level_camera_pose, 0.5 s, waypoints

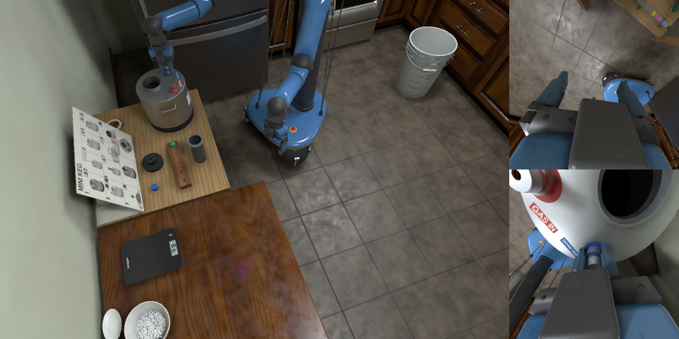R -422 1024 1173, 1 100 0, -100 1 2, 28. L 61 1158 860, 0 100 0, -61 0 79, 94. Base. Camera 1250, -2 85 53, 100 3 0
R395756543501600500400501502028 L515790465500600500439500579094 B500500500

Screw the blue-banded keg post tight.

R395756544501600500458500591000 L515789465500600500439500579094
